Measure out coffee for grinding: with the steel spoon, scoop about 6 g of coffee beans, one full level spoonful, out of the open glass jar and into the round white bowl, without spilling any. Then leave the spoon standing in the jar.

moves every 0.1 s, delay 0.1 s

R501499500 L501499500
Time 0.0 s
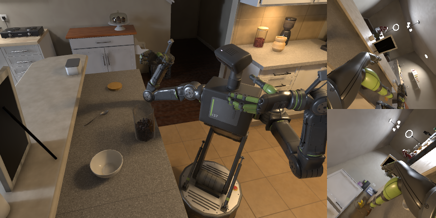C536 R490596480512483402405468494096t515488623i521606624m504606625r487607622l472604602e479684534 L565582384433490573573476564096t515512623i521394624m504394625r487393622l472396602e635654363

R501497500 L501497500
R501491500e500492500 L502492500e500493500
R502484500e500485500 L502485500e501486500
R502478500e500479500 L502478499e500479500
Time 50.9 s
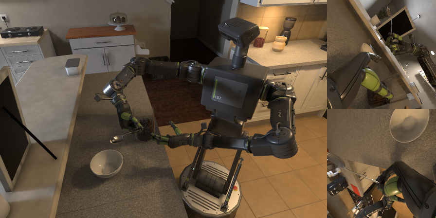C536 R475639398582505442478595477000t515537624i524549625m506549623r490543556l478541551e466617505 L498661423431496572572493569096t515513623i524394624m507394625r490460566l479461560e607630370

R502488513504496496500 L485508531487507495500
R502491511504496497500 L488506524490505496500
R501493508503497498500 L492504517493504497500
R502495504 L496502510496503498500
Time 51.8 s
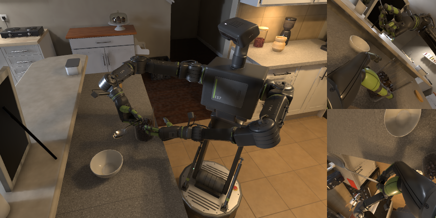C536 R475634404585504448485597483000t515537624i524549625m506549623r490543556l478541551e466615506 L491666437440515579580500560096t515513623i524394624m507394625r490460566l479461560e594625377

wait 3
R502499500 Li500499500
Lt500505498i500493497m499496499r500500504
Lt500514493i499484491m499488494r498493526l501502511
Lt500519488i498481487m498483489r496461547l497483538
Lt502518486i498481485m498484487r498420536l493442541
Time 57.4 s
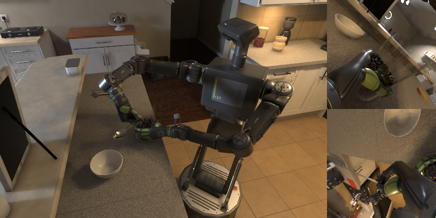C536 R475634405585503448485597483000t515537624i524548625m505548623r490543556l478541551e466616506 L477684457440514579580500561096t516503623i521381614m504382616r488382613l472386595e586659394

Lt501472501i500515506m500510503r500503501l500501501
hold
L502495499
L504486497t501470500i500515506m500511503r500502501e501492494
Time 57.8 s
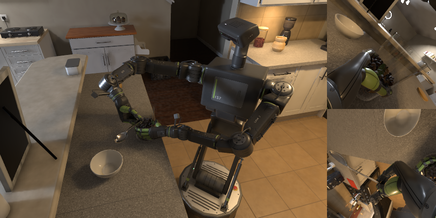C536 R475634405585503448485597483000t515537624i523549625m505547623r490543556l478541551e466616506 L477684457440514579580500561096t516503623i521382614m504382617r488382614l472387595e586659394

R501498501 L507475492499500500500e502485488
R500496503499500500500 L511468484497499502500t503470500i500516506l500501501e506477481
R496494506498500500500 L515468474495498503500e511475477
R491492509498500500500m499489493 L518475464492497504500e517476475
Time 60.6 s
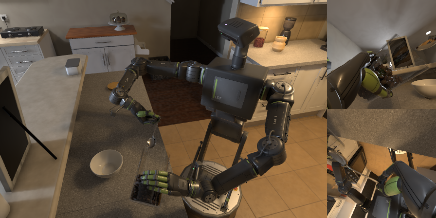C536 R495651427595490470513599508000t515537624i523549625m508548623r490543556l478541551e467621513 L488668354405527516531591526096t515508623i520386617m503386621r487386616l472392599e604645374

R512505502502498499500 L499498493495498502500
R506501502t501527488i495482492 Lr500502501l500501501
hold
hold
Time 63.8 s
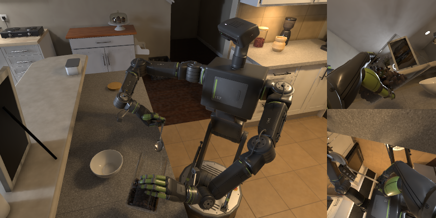C536 R500654428596489473515598514000t515537624i522549625m508548623r490543556l478541551e466622512 L486668350404524511526594520096t519514622i520389620m504391624r487391619l471397603e598648378

Ri496484493m497490494
hold
hold
hold
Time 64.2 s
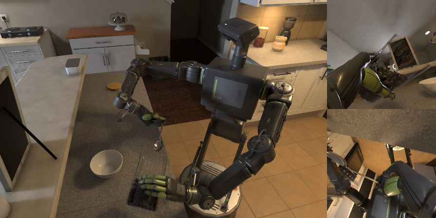C536 R500654428596489473515598514000t515537624i525548625m508548623r490543556l478541551e466622512 L486668350404524511526594520096t519514622i520389620m504391624r487391619l471397603e598648378

R501499491504500501500
R500500482508500502500
R499500473511500503500
R498501470512500504500t503528487m497488492e500491457
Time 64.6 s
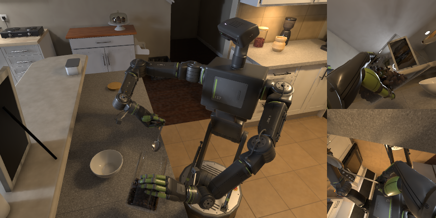C536 R499654424596492472514597519000t515537624i525548625m508548623r490543556l478541551e466621507 L486668350404524511526594520096t519514622i520389620m504391624r487391619l471397603e598648378

R498501469511500504500
R497501471509501503500
R498503476506500502500
R498504480503500502500 L503496502
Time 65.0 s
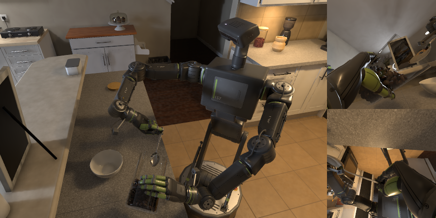C536 R497656410596501472510593535000t515537624i525548625m506548623r490543556l478541551e466619490 L486668350404524511526594520096t519514622i520389620m504391624r487391619l471397603e598648378

R498505482501500502500
R498505483500499502500
R499506483499499502500
R499506483499500502500
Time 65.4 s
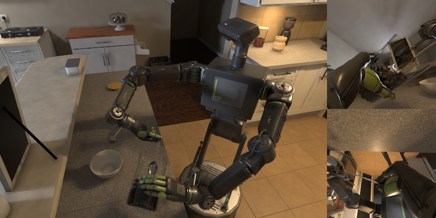C536 R495659402596504473507592538000t515537624i525548625m506548623r490543556l478541551e468619479 L486668350404524511526594520096t519514622i520389620m504391624r487391619l471397603e598647378

R499506484500500502500
R498505484500500502500
R498505483
R499505484499500502500
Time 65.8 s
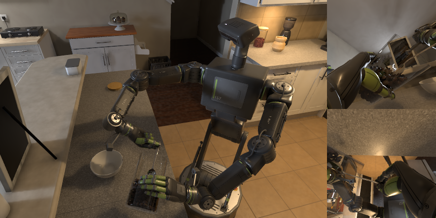C536 R494662394596507473504592538000t515537624i525547625m506549623r490543556l478541551e471621470 L486668350404524511526594520096t519514622i520389620m504391624r487391619l472397603e598647378

R500505487497500502500
R500505492495499502500
R501505498491500503500t505528487
R502504502488501503500e494501511
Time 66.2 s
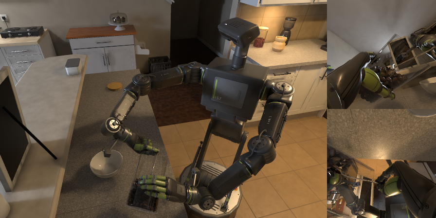C536 R492665388596508474502594534000t514537624i525547625m506549623r490543556l478541551e474623464 L486668350404524511526594520096t519514622i519389620m504391624r487391619l471397603e598647378

R502504504487501503500e494500513 Le495500503
R502504504487500503500
R503503504487500503500
R503501504487500503500
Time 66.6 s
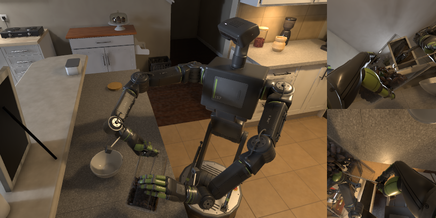C536 R492668389596507472498599517000t515537624i525547625m506549623r490543556l478541551e471623471 L486668350404524511526594520096t519514622i519389620m504391624r487391619l472397603e598647378

R503500506488500503500
R503499507488500502500i493485492
R503498506491500502500
R502498505494500502500
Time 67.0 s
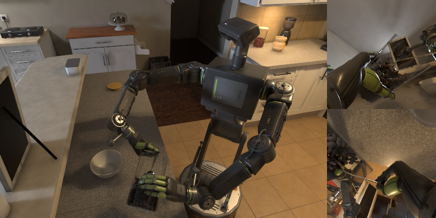C536 R493668391596505471494600497000t515537624i525548625m506548623r490543556l478541551e468625481 L486668350404524511526594520096t519514622i519389620m504391624r487391619l472397603e598647378

hold
R503499501499500500500
hold
R502498501
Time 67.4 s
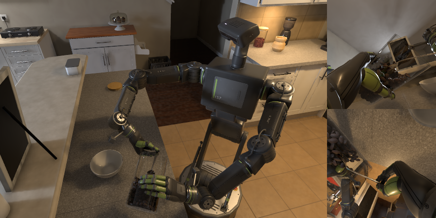C536 R493668392596506471492599493000t516537624i524549625m506548623r490543556l478541551e468625482 L486668350404524511526594520096t519514622i519389620m504391624r487391619l472397603e598647378

hold
hold
hold
hold
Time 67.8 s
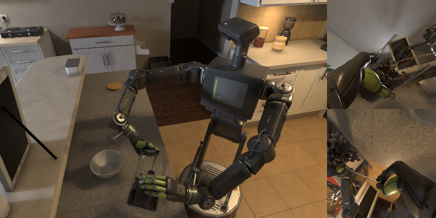C536 R493668392596505471492599493000t516537624i524549625m506548623r490543556l478541551e468625482 L486668350404524511526594520096t519514622i519389620m504391624r487391619l472397603e598647378

R502498501
hold
hold
hold
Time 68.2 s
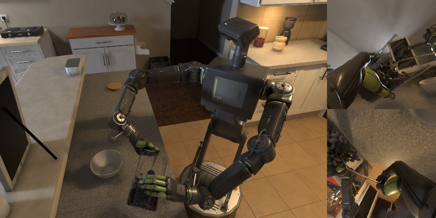C536 R493668392596505471492600493000t516537624i524549625m506548623r490543556l478541551e468625482 L486668350404524511526594520096t519514622i519389620m504391624r487391619l472397603e598647378

hold
R502498501
hold
R502496502501500503500
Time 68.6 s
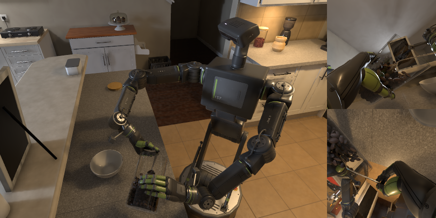C536 R493668392596505471492600493000t516537624i524549625m506548623r490543556l478541551e467625482 L486668350404524511526594520096t519514622i519389620m504391624r487391619l472397603e598647378

R501494502503499507500
R500491502504499511500
R501490502506499514500
R502489502507498516500i494482491m499489493
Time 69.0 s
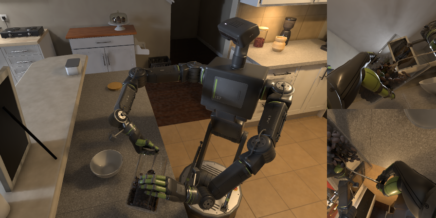C536 R492667392595515472484599497000t516537624i524549625m506548623r490543556l478541551e468622482 L486668350404524511526594520096t519514622i519389620m504391624r487391619l472397603e598647378

R502489503507498517500
R501488503507498517500
R501489503506499515500e506479489
R502495502502499505500
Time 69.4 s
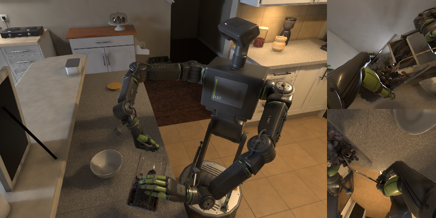C536 R492664393589540478461592507000t515537624i523550625m505548622r490543556l478541551e469613479 L486668350404524511526594520096t519514622i519389620m504391624r487391619l472397603e598647378

R503500502498500494500
R502504502496501487500
R502506502494501484500
R504506501493501483500
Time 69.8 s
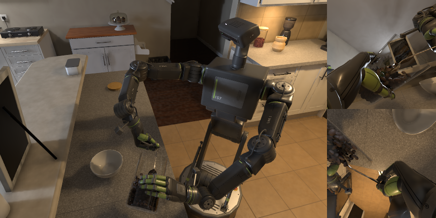C536 R492664394591534477467594506000t515537624i523550625m505547622r490543556l478541551e468615480 L486668350404524511526594520096t519514622i519389620m504391624r487391619l472397603e598647378

R505506501493501482500
R505505501494502482500
R504505501494502483500
R504505502493501483500t503527488i495481491
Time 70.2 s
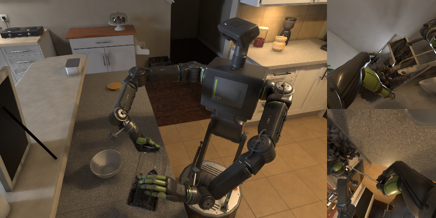C536 R493666394596510473490599498000t516537624i523550625m505547622r490543556l478541551e467623482 L486668350404524511526594520096t519514622i519389620m504391624r487391619l472397603e598647378

R504506502493501483500
R505506501494501483500
R505506501494502484500
R505505501494502487500e503516496
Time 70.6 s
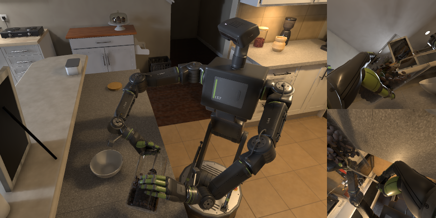C536 R494668394594483472515598488000t515537624i524549625m505547622r490543556l478541551e468632483 L486668350404524511526594520096t519514622i519389620m504391624r487391619l472397603e598647378

R503502502496501493500
R501498503499500504500t502528487m500490494
R500497504502500513500
R500495504503500518500
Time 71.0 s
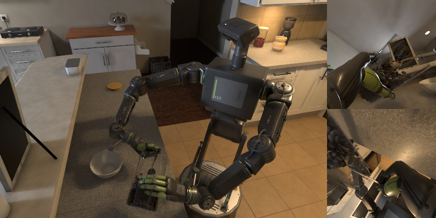C536 R495669394592472472524596483000t515537624i524549625m505547622r490543556l478541551e468635483 L486668350404524511526594520096t519514622i519389620m504391624r487391619l472397603e598647378

R500495504504500518500
R500495504503500516500
R501495506502500513500
R503495512502500508500
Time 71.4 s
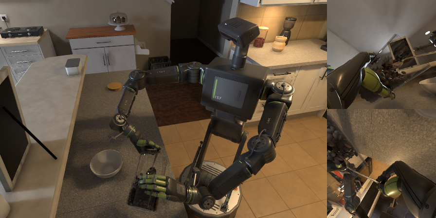C536 R494669396596497471499599488000t515537624i524549625m505548623r490543556l478541551e467628487 L486668350404524511526594520096t519514622i519389620m504391624r487391619l472397603e598647378

R505495517501500504500
R505496518
R505496515i494481490m499491494
R503497509
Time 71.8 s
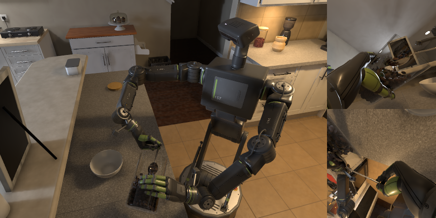C536 R495668401596505471492599490000t515537624i524549625m505548623r490543556l478541551e466625493 L486668350404524511526594520096t519514622i519389620m504391624r487391619l472397603e598647378

Rm499492496
Ri495482491m498495497
hold
hold
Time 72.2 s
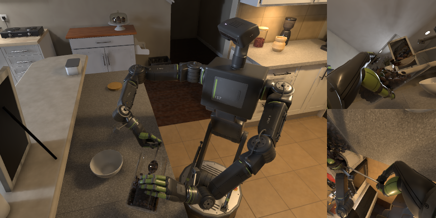C536 R495667403596505471492599490000t515537624i523549625m507548623r490543556l478541551e466625495 L486668350404524511526594520096t519514622i519389620m504391624r487391619l472397603e598647378

Rm498492496
hold
Rm499490494
Ri494481491m500488493
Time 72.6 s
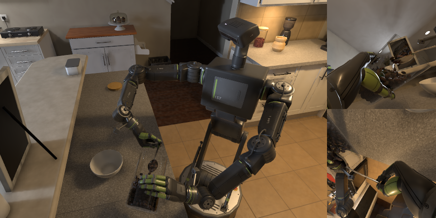C536 R495667403596505471492599490000t515537624i523549625m504548623r490543556l478541551e466625495 L486668350404524511526594520096t519514622i519389620m504391624r487391619l472397603e598647378

hold
Rt502528487m499491495
Rm498493496
Rm499492495
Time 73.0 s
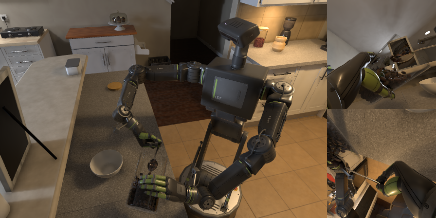C536 R495667403596505471492599490000t515537624i524548625m506548623r490543556l478541551e466625495 L486668350404524511526594520096t519514622i519389620m504391624r487391619l472397603e598647378

Rm500489493
Rm499490494
Rm498492495
hold
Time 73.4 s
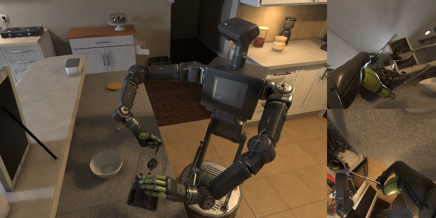C536 R495667403596505471492599490000t515537624i524548625m507548623r490543556l478541551e466625495 L486668350404524511526594520096t519514622i519389620m504391624r487391619l472397603e598647378

Rm498493496
hold
hold
hold
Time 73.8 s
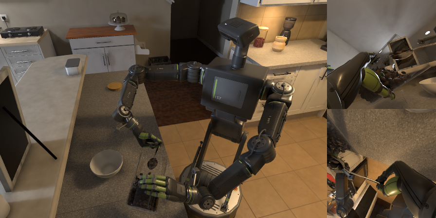C536 R495667403596505471492599490000t515537624i524548625m508548623r490543556l478541551e466625495 L486668350404524511526594520096t519514622i519389620m504391624r487391619l472397603e598647378

hold
hold
R502497500503500500500
R502494498507500499500
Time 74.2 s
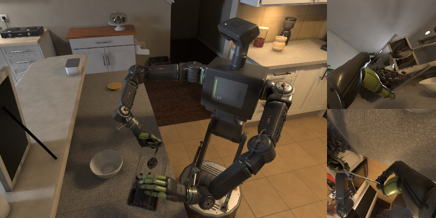C536 R495667403596505471492599490000t515537624i524548625m508549623r490543556l478541551e466625495 L486668350404524511526594520096t519514622i519389620m504391624r487391619l472397603e598647378

R501492495511500498500
R501491494514500497500
R501491495515500497500t503528487m497491495
R502490497515500497500e505491476
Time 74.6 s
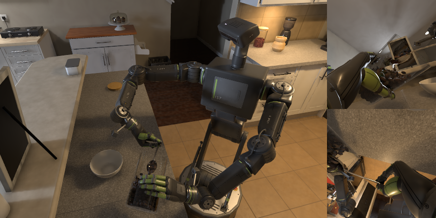C536 R495665402596506472495600505000t515537624i524548625m508549623r490543556l478541551e466623489 L486668350404524511526594520096t519514622i519389620m504391624r487391619l472397603e598647378

R502489499515500497500
R502488501515500498500t504528487m500488492
R502489501514500498500
R502492498512500498500
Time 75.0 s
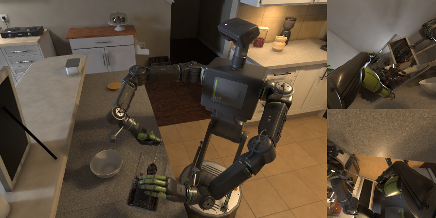C536 R495661401596508473500596528000t515537624i524548625m504548623r490543556l478541551e468619481 L486668350404524511526594520096t519514622i519389620m504391624r487391619l472397603e598647378

R501497492507500498500
R499502486503500499500
R499505484
R499506483500500500500
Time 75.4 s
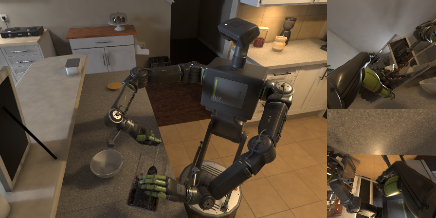C536 R494660397596508474502592539000t515537624i524547625m505548623r490543556l478541551e470619473 L486668350404524511526594520096t519514622i519389620m504391624r487391619l472397603e598647378

R499506484
R499506484
R499506485499500500500
R500506487497500501500
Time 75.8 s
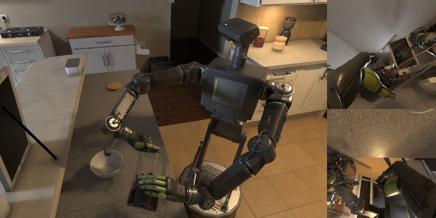C536 R492664390596508475503592540000t514537624i524547625m505549623r490543556l478541551e475622463 L486668350404524511526594520096t519514622i519389620m503391624r487391619l472397603e598647378

R501506494494500502500
R502506501490501502500
R502505505488501502500
R502505505488500503500
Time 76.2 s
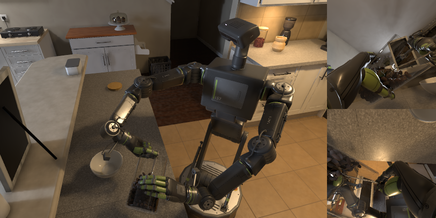C536 R492667386596508474501595532000t514537624i524547625m505549623r490543556l478541551e475624462 L486668350404524511526594520096t519514622i519389620m503391624r487391619l472397603e598647378

R503504504487500503500
R503502504487500503500e493500516
R503500506487500503500
R503497507488500504500
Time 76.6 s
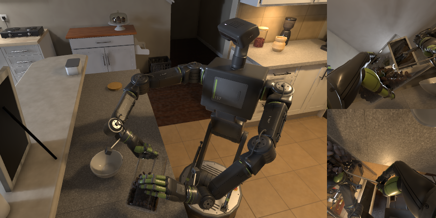C536 R492669388596507472496599511000t515537624i524547625m505548623r490543556l478541551e470625472 L486668350404524511526594520096t519514622i519389620m503391624r487391619l472397603e598647378

R503495508492500507500
R502493508497500510500
R501492507501500513500
R501491506503499514500
